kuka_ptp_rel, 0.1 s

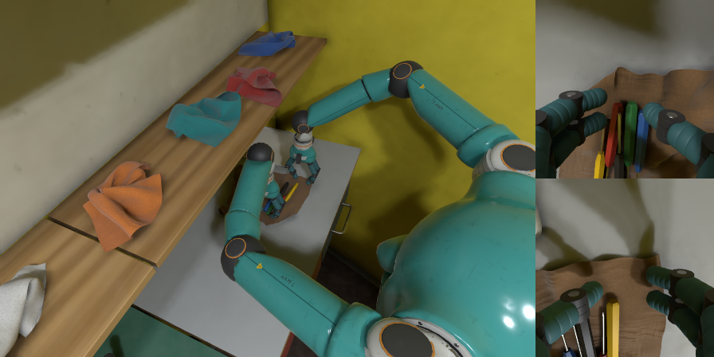R joints 111 52 -114 78 114 -59 -158, 566 -217 847, 0 1 -100, -96 -29 0, 36, tips 0 -27 146, 12 26 147, -12 26 147. L joints 92 22 -62 65 -106 91 76, 552 -18 868, 2 -3 -100, 96 30 1, 30, tips 0 24 146, 12 -23 146, -12 -23 147. Torso joints 453. Base. Camera 84 419 1659, 51 -49 -71, -74 -66 -7

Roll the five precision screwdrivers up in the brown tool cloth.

R: GRIP(36.2)
L: PTP_REL {A1 -0.03, A2 -0.51, A3 -0.16, A4 1.05, A5 -0.13, A6 0.16, A7 1.51}
L: GRIP(29.2)
